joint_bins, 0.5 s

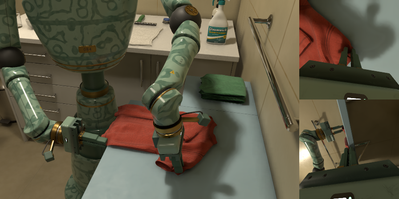R joints 12 8 -31 62 134 -51 -15, 429 22 3, 41 91 -8, -3 -7 -100, 3. L joints 63 15 -79 47 79 -90 130, 571 215 16, 11 22 -97, 92 -40 1, 11. Torso joints 478. Base. Camera 1010 45 539, -81 17 -56, 20 98 0

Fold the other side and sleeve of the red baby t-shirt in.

128 128 128 128 128 128 128 0 127 131 128 134 128 127 131 12 128 128 128 128
